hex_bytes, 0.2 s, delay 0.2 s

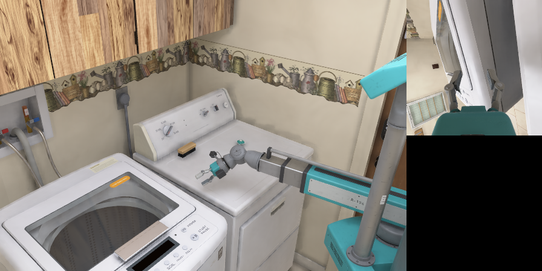R 1 931 1301, -82 53 -21, 46 83 31, 46. Camera 1935, 1 48 88, 100 -1 0

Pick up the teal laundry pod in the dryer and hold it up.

9A793171276797276B000
